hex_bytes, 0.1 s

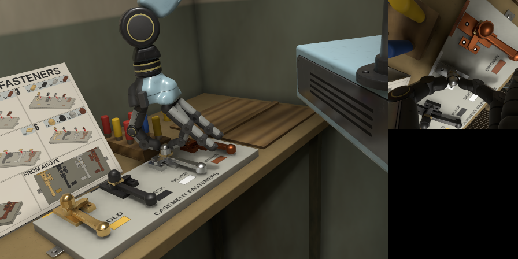R -106 342 803, 7 100 -2, 97 -7 -25, 19, tips 0 -23 158, 30 123 159, 0 20 161, -30 121 160. Base. Camera 401, -4 35 93, 99 11 0

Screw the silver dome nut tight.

7FD8047FE8027D9A4DF9C8008107F58007D28288007DA7EC8007D1823800800800
